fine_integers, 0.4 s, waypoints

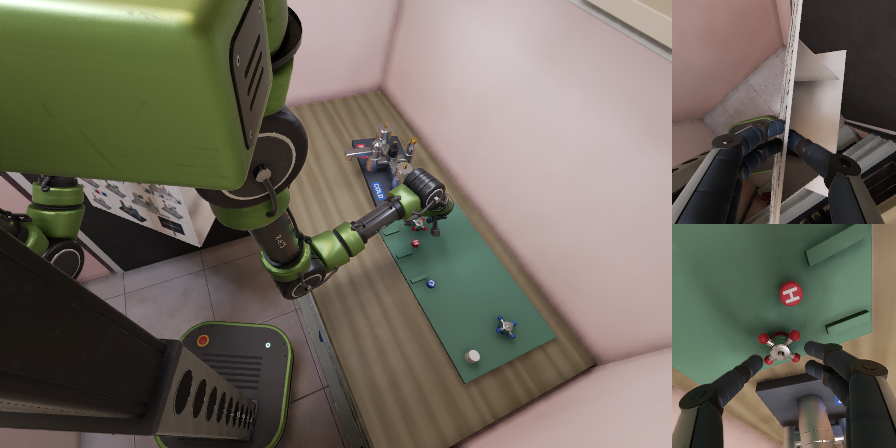R 390 -609 904, 28 3 -96, -10 100 1, 45, tips 0 -32 146, 12 30 146, -12 30 146. L 406 223 1072, -4 29 -96, 94 -32 -13, 0, tips 0 7 144, 12 -6 146, -12 -7 146. Base. Camera -175 -321 1671, 56 -4 -82, 5 -100 8
38953,-60901,90432,-1400,28564,279,4469,0,-3159,14571,1151,3022,14625,-1152,3018,14648,40568,22307,107205,-23574,-16491,-1965,0,0,721,14443,1152,-615,14558,-1152,-686,14584,0,0,0

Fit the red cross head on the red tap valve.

38984,-60903,88479,-1502,28568,307,4439,0,-3152,14576,1152,3033,14619,-1151,3030,14641,40546,22267,107328,-23580,-16498,-1976,0,0,-1735,12991,1152,1593,13254,-1152,1662,13236,13,-5,0
